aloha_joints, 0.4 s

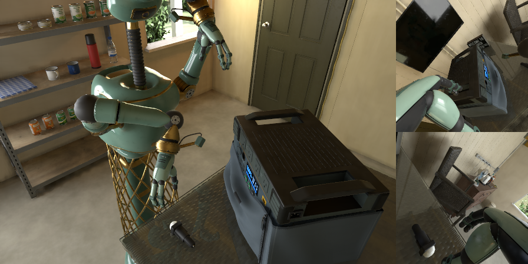R joints 136 24 54 100 96 94 -46, 430 -185 134, 13 2 -99, 33 -94 3, 58, tips 13 4 105, 18 74 106, 3 74 105. L joints 161 20 86 63 116 111 -133, 311 104 398, 0 0 -100, -100 0 0, 81, tips 13 10 103, 18 -89 104, 3 -89 105. Torso joints 769. Camera 865 -484 699, -60 57 -57, 69 72 0
[2.817, 0.352, 1.502, 1.100, 2.023, 1.941, -2.327, 1.00, 0.013, 0.010, 0.103, 0.018, -0.089, 0.104, 0.003, -0.089, 0.105, 2.369, 0.423, 0.944, 1.752, 1.669, 1.634, -0.801, 0.72, 0.013, 0.004, 0.105, 0.018, 0.074, 0.106, 0.003, 0.074, 0.105, 0.769]

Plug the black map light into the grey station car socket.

[2.818, 0.353, 1.503, 1.102, 2.024, 1.942, -2.326, 1.00, 0.013, 0.010, 0.103, 0.018, -0.089, 0.104, 0.003, -0.089, 0.105, 2.196, 0.316, 0.883, 1.612, 1.692, 1.614, -0.549, 0.72, 0.013, 0.003, 0.105, 0.018, 0.075, 0.105, 0.003, 0.075, 0.105, 0.769]
